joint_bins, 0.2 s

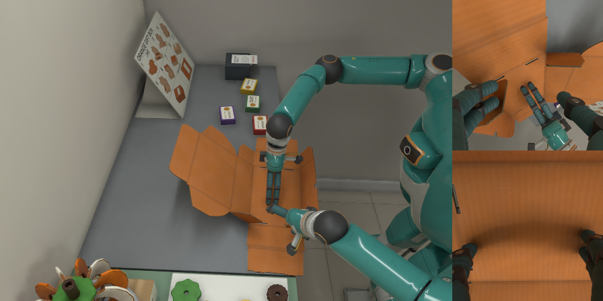R joints 96 33 -80 75 89 -82 -27, 533 -33 16, 1 0 -100, 2 100 0, 126, tips 0 -74 146, 12 74 146, -12 74 145. L joints 65 76 -53 109 -78 45 16, 513 166 92, 30 -63 -72, 82 -21 53, 74, tips 0 46 146, 12 -45 147, -12 -45 147. Torso joints 462. Base. Camera 640 808 920, 4 -74 -67, -100 -5 0

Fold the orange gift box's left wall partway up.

129 128 128 128 128 128 128 255 128 128 128 128 128 128 128 128 128 93 135 162 130 145 134 35 150 128 128 128 128 128 128 128 128 128 127 128 128 128
